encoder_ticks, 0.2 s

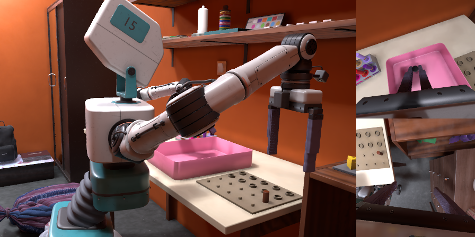R joints 155 64 -129 82 -68 115 -167, 389 -470 246, 0 0 -100, 0 -100 0, 128. L joints 107 64 -86 118 77 -83 55, 522 280 150, 57 0 -82, 1 -100 0, 20. Torso joints 217. Base. Camera -87 -1075 463, 30 94 -17, 95 -30 2
3816,2779,576,2980,1275,3355,151,128,3268,2775,1066,3392,2926,1104,2678,20,217,0,0,2048

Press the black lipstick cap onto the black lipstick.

3816,2779,576,2980,1275,3355,151,128,3260,2838,1079,3356,2930,1106,2608,0,217,0,0,2048
